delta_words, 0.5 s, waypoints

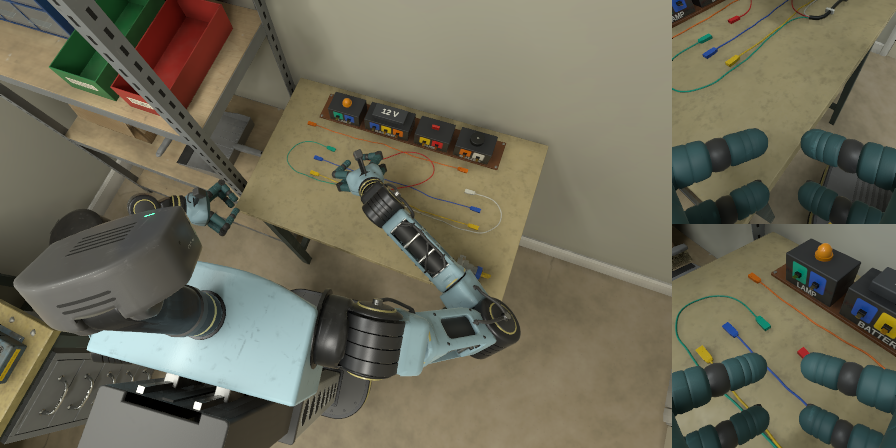R -66 891 447, -31 57 76, 93 0 38, 18, tips 19 -17 109, 19 17 109, -19 17 109, -19 -17 109. L -361 892 342, 80 57 17, 21 0 -98, 17, tips 19 17 109, 19 -17 109, -19 -17 109, -19 17 109. Base. Camera 983, -12 94 31, 99 13 0

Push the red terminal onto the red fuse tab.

R near 1 tipaway 0 open 1t500500500i500500500m500500500r500500500 L right 1 near 1 tipaway 0 open 1t500500500i500500500m500500500r500500500 B519567550
